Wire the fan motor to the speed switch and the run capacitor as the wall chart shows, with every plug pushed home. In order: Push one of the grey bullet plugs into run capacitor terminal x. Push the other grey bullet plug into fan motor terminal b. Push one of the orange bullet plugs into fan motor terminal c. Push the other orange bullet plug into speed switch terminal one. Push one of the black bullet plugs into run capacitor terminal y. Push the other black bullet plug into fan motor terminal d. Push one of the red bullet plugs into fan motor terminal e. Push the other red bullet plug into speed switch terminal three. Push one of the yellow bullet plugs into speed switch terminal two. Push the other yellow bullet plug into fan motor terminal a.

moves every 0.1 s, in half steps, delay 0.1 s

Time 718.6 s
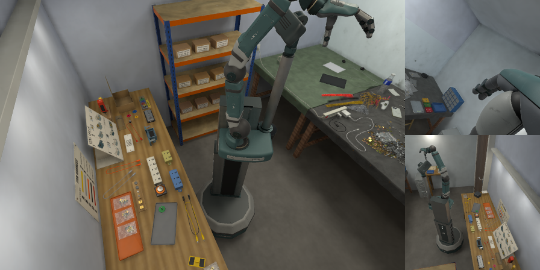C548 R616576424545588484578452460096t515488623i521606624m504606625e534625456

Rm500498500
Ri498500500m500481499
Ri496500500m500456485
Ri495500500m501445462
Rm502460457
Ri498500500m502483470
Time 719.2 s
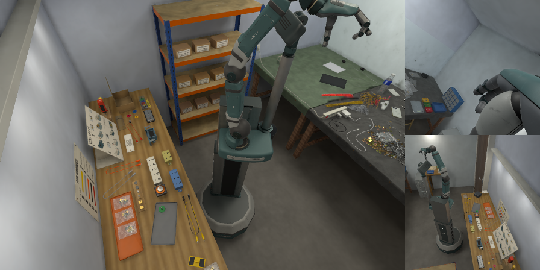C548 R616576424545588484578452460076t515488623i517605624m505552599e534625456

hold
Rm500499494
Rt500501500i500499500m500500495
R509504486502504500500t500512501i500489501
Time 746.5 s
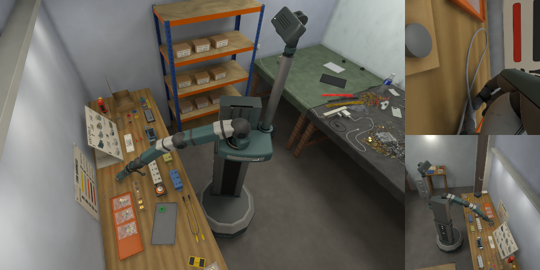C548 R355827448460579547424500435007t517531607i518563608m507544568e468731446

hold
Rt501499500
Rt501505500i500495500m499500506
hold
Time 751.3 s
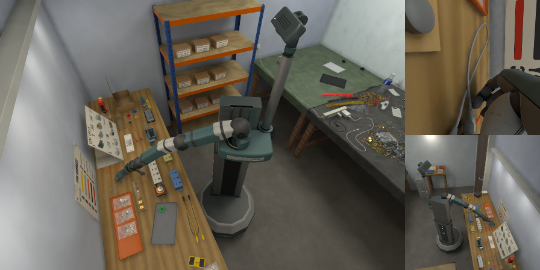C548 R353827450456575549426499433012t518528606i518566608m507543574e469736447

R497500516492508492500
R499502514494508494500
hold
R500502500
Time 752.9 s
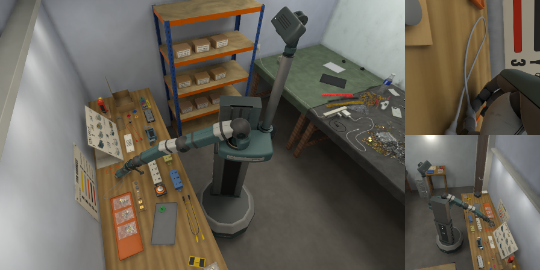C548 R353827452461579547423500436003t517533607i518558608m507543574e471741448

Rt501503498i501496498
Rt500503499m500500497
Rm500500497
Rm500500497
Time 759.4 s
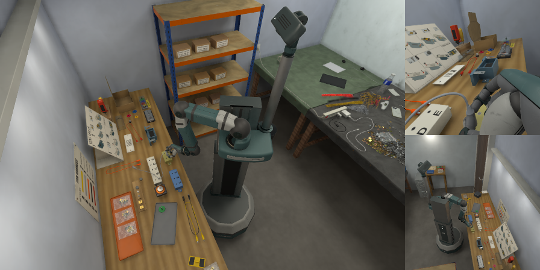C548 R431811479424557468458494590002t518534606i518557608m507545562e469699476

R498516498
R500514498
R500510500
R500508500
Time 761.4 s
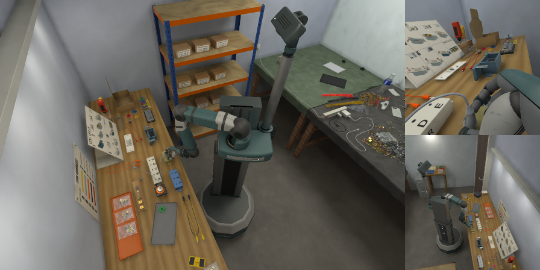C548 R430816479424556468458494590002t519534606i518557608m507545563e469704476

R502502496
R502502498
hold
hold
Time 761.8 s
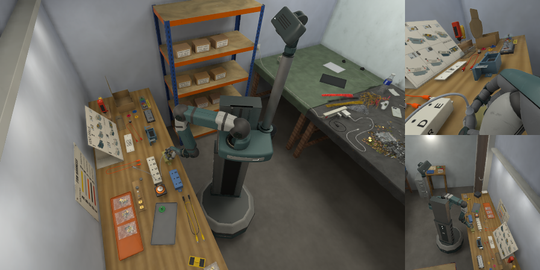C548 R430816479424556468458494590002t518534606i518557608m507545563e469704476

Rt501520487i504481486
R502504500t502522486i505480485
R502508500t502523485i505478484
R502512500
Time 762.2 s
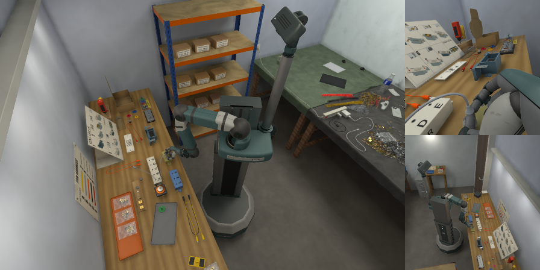C548 R430816479424556468458494590002t519534606i519557608m507545563e469704476

R502514498
R502516498
R502518496
R502518496
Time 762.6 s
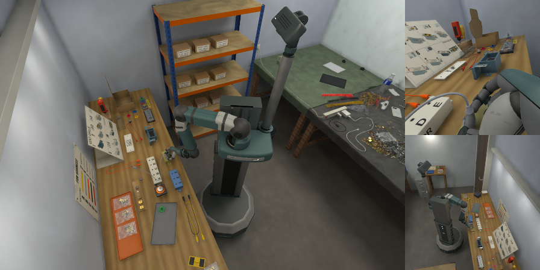C548 R430817479423556468458493590002t519534607i519557608m507545563e469706476

hold
hold
hold
R504506498t500513493i502488493
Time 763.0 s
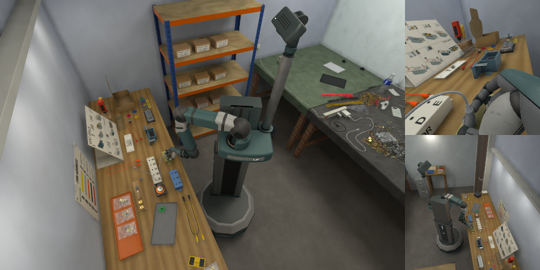C548 R430818479423556468458493590001t520535606i519557608m507545563e469706476

R504500496t500500501i500499500
R504498496t500498500i500502500
R502498498t500495501i499504500
Rt499493500i499506499m500499503
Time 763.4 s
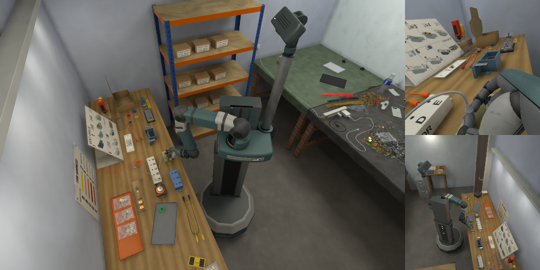C548 R431817479424556468457494590003t520534607i519559608m507545563e469705476

Rt499496500i499506499m500499507
Rt498499499i499504499m500498507
Ri500501500m499500506
R500498500t499497499i500502500m499500505
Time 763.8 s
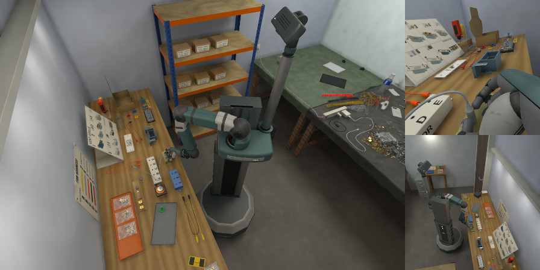C548 R431817479424556468457494590010t518529607i517566607m507543570e469705476

R500486500t499497500
R502472500m500500502
R508460502
R514456507500502500500
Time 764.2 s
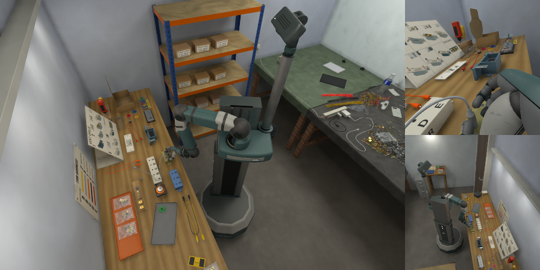C548 R431813479424556468458494590014t517527606i518567607m506543574e469700476

R522454509500504500500
R526452511500504502500
R522448509500504500500
R514444507502502500500
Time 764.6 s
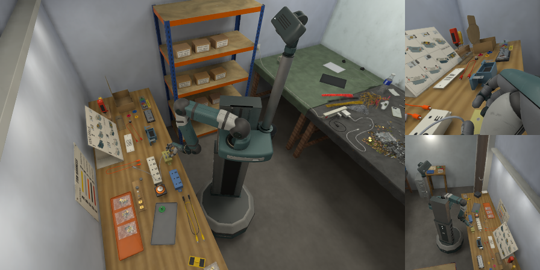C548 R436803481423556470460494592014t517527606i518567607m506543574e472690478

R500444502506498496500
R486450499512492494500
R470460497520486491500
R460470496525484487500
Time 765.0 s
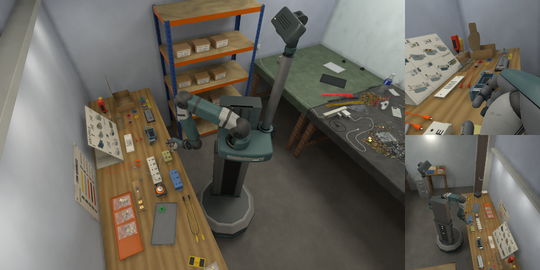C548 R435792481426561472457489590014t517527606i518567607m506543574e475677476

R454476496527482487500
R454478494529480487500
R454480492529478487500
R452480492529478487500
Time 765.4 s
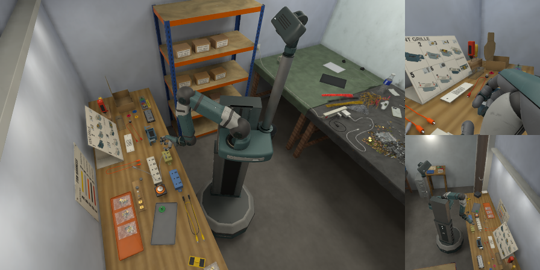C548 R426788481436573476443477579014t517527606i518567607m506543574e478669472

R452484492529478487500
R452486492529478487500
R454490492529478487500
R452494490529478487500
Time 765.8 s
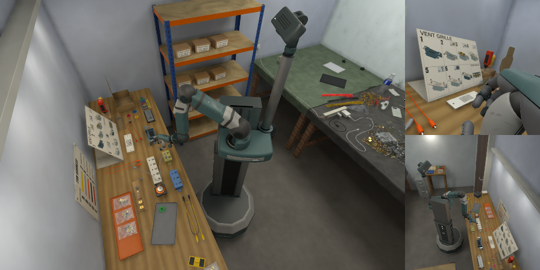C548 R415785479448584485428467561014t517527606i518567607m506543574e479665469

R452496490528478489500
R452496490528478489500
R452498488528478489500
R453498486528476489500
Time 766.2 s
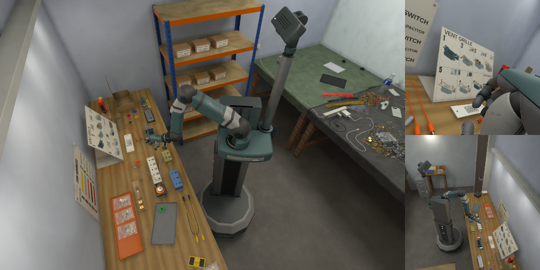C548 R406784478456590494418463543014t517527606i518567607m506543574e479664466

R453500486528476491500
R455500486528476491500
R457502484528476491500
R459506484528476491500
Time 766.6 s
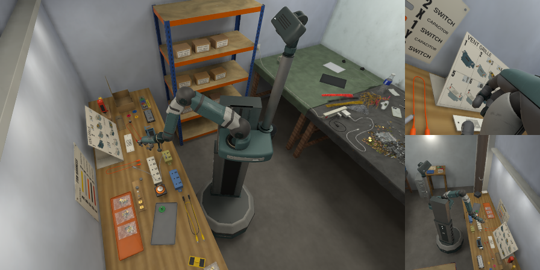C548 R396785476463593507409463519014t517527606i518567607m506543574e477666463

R460516486528478491500
R464524487528478491500
R468530487528476493500
R470534487528476493500
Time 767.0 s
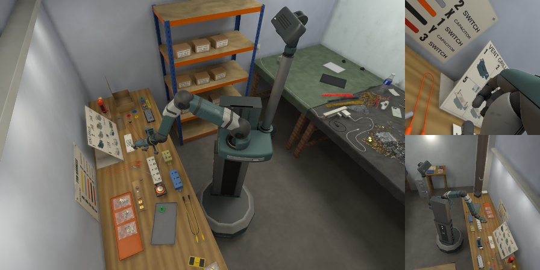C548 R388788473467592520406467496014t517527606i518567607m506543574e474672461

R472536487528476493500
R472538487528476493500
R472538487528476493500
R472538487528476493500
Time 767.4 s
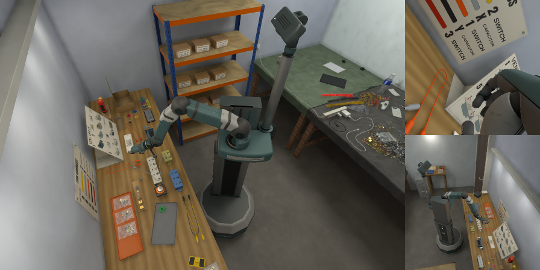C548 R382796471467588534407476473014t517527606i518567607m506543574e470680459

R472538487528476493500
R473538485526476493500
R475538485526476493500
R476540487526478495500
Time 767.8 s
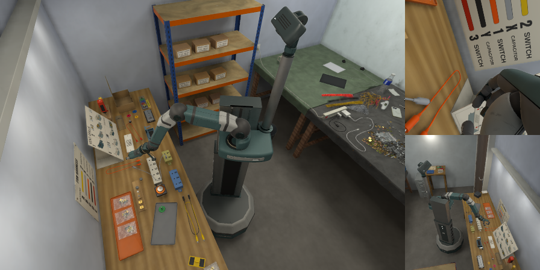C548 R376805469465581547413491451014t517527606i518567607m506543574e467690457

R480544489520482497500
R484546491516486497500
R490544494510490498500
R496538496
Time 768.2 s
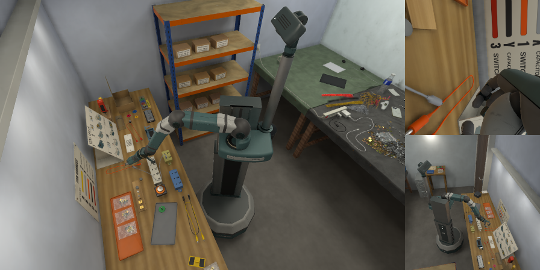C548 R372813468461576552419499441014t517527606i518567607m506543574e465701455

R500522498
R500506500500500500500
hold
hold
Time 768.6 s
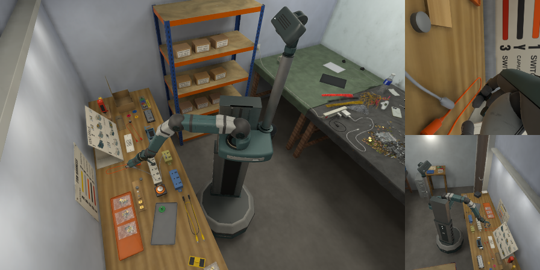C548 R372817467461575553420500440014t517527606i518567607m506543574e465703455

R510510490500498500500
R521520483
R521528481500498500500
R515530487500498500500
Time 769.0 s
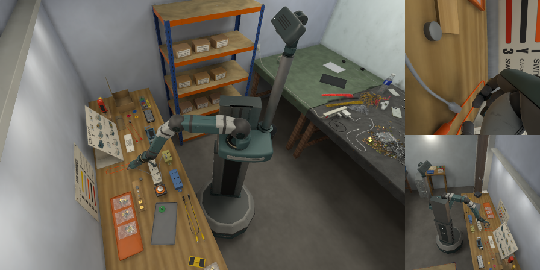C548 R375821465460576552420500439014t517527606i518567607m506543574e465705454

R508530492
R500526498
R494516502
R492510504
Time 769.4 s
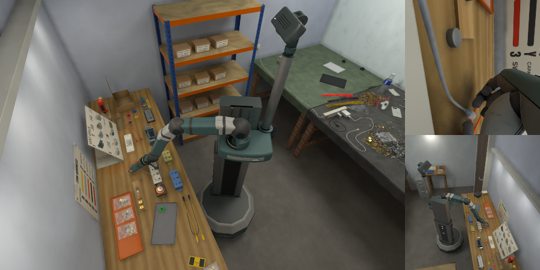C548 R375827464460576552421500439014t517527606i518567607m506543574e465710454

R490506504
R492506502
hold
R498502500
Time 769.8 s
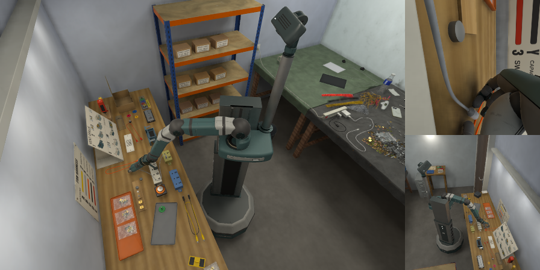C548 R374827465460575552421500439014t517527606i518567607m506543574e465712454

hold
Ri499501501
Rt501505500i500496501
hold
Ri501495500
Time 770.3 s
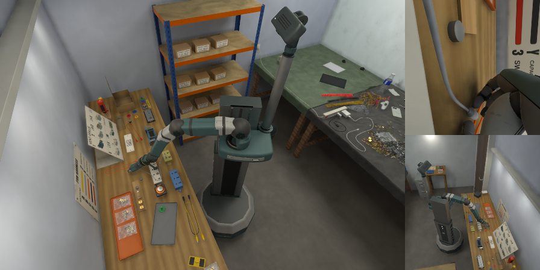C548 R374827465460575552421500439009t517530606i517565608m506543574e465712454

Ri500495500
Rt500501500i501495500
R502504500500500500500t500502500i501495500
Rt500502500i501495500
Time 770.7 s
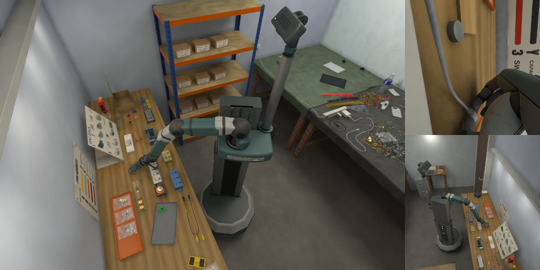C548 R373827465460575552421500439005t518532606i518561608m506543574e465712454

Rt500503500i500495500
R502504502t500503500i500497500
Rt500500499i500498499
Rt501501498i501497498m500500497
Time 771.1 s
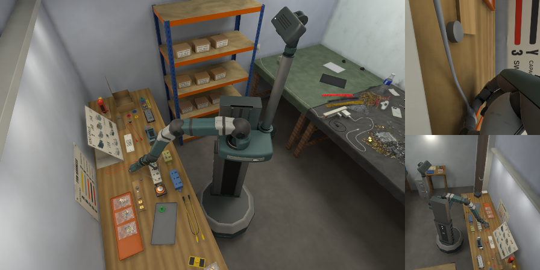C548 R374827465460575552421500439002t517534606i518559608m506543574e465712454

hold
Rt500503499i501496498m500500497
Rm500500497
Ri500496499m500500497
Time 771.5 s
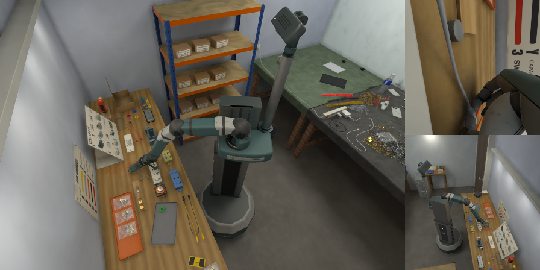C548 R373827465460575552421500439002t518534605i519558607m506544570e465712454

Rm500500497
Rm500500497
R502502500t500503499i501495498m500500497
R502496500t500504499m500500497
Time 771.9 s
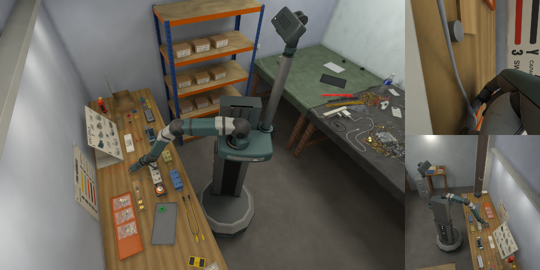C548 R374827465460575552421500439001t518534606i518558608m506544566e465712454

R502490500i501494497m500501498
R500480502i501495498m500501498
R500474502t500502499i501497498m500501499
R500470500i501497499m500500501
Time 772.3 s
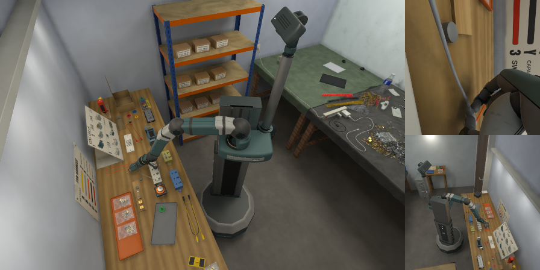C548 R374824465460575552421500439002t518534606i519557608m506545563e465708454

R500472500m500500503
R500480500
hold
hold
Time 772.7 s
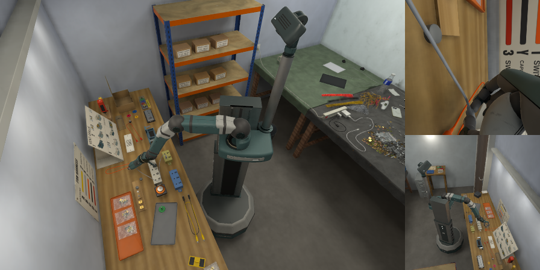C548 R374820465460575552421500439002t518534606i519557608m506545566e465704454

hold
R500482500498502500500t500504499i500495497m500499501
R502466500494506502500t500506498i501493496m500500499
R508456498486510501500t500507497m500500498
R512454496480516501500i501492496
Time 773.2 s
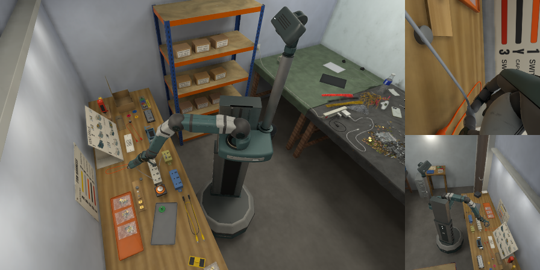C548 R374815465461577551419497441001t518534606i519557608m506544566e465698454

R514454497476520503500m500500498
R516458497472522503500
R516458497470524503500
R516458497470524503500
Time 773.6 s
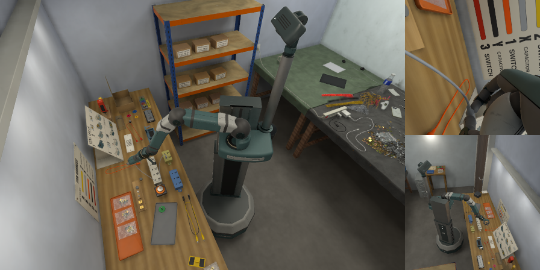C548 R378806463466585541412486456001t518534606i518557608m506544564e467688455

R518458497470522505500
R518458499470522505500
R518460499470522503500
R518460499470522503500
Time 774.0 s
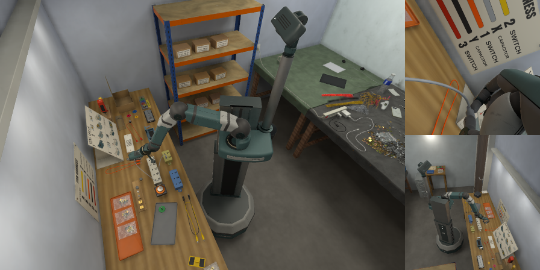C548 R381797462469591526406475476001t518534606i518557609m506544564e470679455

R518460497470522505500
R518460497470522505500
R520462497470522503500
R522466497470522503500
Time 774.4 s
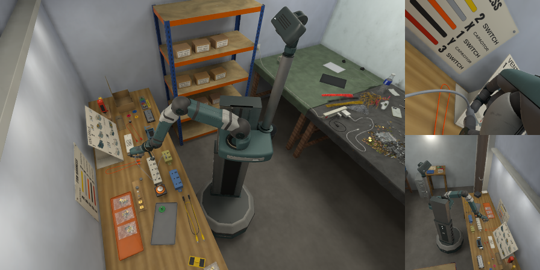C548 R385789461469594511405469498001t518534606i518557609m506544564e474670456

R528476495470522505500
R534486491470522505500
R540494490470522505500
R542498490470522505500
